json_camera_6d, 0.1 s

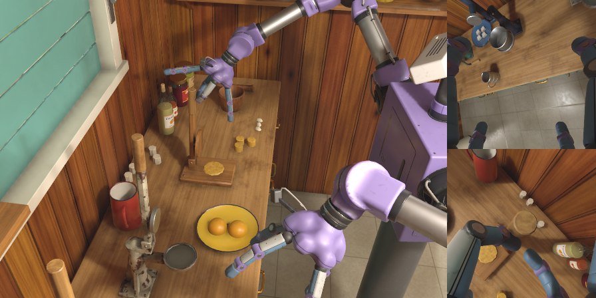R -98 -182 1629, -62 70 35, 0 -44 90, 13, tips 0 -14 161, 146 0 158, 0 19 163, -146 0 158. L 104 269 905, -56 75 35, -28 -57 78, 195, tips 0 110 179, 110 0 179, 0 -110 179, -110 0 179. Camera 1210, 0 -78 -62
{"right": {"position": [-0.098, -0.182, 1.629], "rotation": [-0.785, -0.557, -0.271, 0.003, -0.440, 0.898], "gripper": 0.013, "thumb": [0.000, -0.014, 0.161], "index": [0.146, 0.000, 0.158], "middle": [0.000, 0.019, 0.163], "ring": [-0.146, 0.000, 0.158]}, "left": {"position": [0.104, 0.269, 0.905], "rotation": [-0.783, -0.336, -0.524, -0.276, -0.567, 0.776], "gripper": 0.195, "thumb": [0.000, 0.110, 0.179], "index": [0.110, 0.000, 0.179], "middle": [0.000, -0.110, 0.179], "ring": [-0.110, 0.000, 0.179]}}

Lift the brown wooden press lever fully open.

{"right": {"position": [-0.098, -0.189, 1.627], "rotation": [-0.788, -0.560, -0.255, 0.022, -0.440, 0.898], "gripper": 0.077, "thumb": [0.000, -0.059, 0.179], "index": [0.146, 0.000, 0.158], "middle": [0.000, 0.050, 0.179], "ring": [-0.146, 0.000, 0.158]}, "left": {"position": [0.102, 0.269, 0.906], "rotation": [-0.784, -0.335, -0.523, -0.276, -0.567, 0.776], "gripper": 0.195, "thumb": [0.000, 0.110, 0.179], "index": [0.110, 0.000, 0.179], "middle": [0.000, -0.110, 0.179], "ring": [-0.110, 0.000, 0.179]}}
